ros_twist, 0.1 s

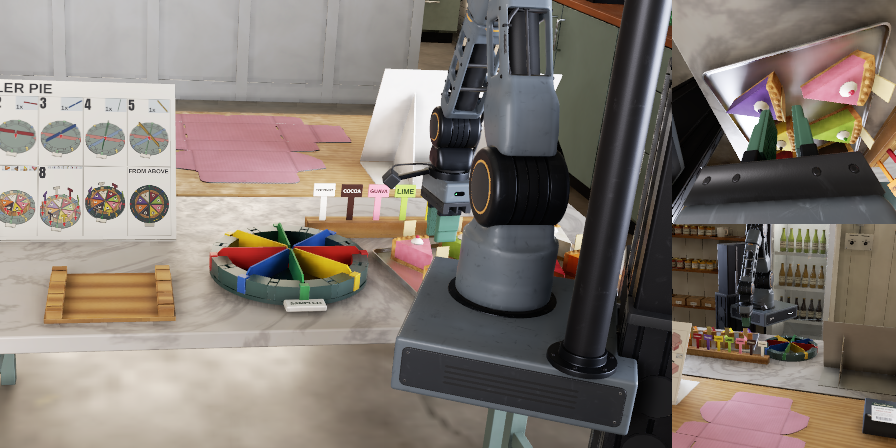R 190 -263 104, 0 0 -100, 56 -83 0, 22. Base. Camera 0 1353 721, 21 -91 -36, -96 -26 8

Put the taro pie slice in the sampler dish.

twist: {linear: {x: -0.012, y: 0.001, z: -0.001}, angular: {x: 0.00, y: 0.01, z: 0.05}}
gripper: {position: 0.022}
cmd_vel: {linear: {x: 0.000, y: 0.000}, angular: {z: 0.00}}
